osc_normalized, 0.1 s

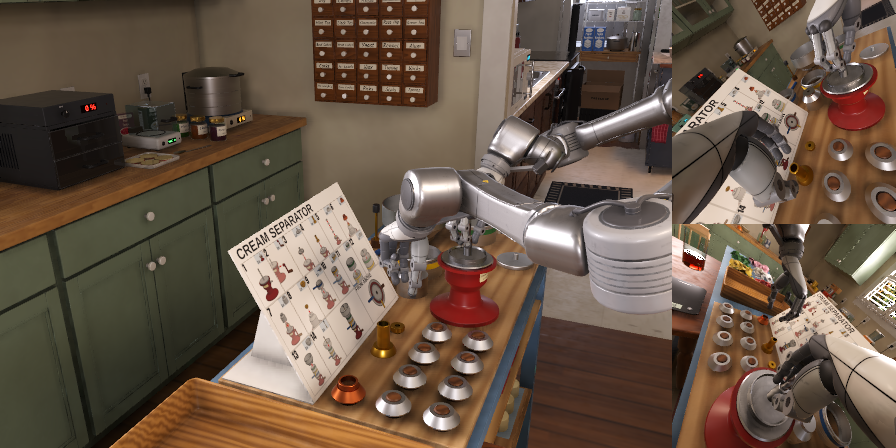R 534 60 187, 5 6 -100, 57 82 7, 13, tips 16 36 133, 28 65 135, 8 67 135, -11 47 60. L 590 298 182, -1 0 -100, -70 71 0, 39, tips 14 -23 134, 26 -78 135, 7 -79 135, -11 -43 71. Base. Camera 267 1254 679, 41 -84 -35, -90 -43 -2

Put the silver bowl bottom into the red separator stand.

[0.005, -0.016, 0.123, 0.000, 0.000, 0.000, 0.40, 0.000, 0.000, 0.000, -0.006, 0.001, 0.001, 0.001, 0.022, -0.005, 0.000, -0.006, 0.013, 0.068, -0.015, -0.096, -0.001, 0.014, -0.031, 0.24, 0.000, 0.000, 0.000, 0.000, 0.000, 0.000, 0.000, 0.000, 0.000, 0.000, 0.000, 0.000, 0.000, 0.000, 0.000]
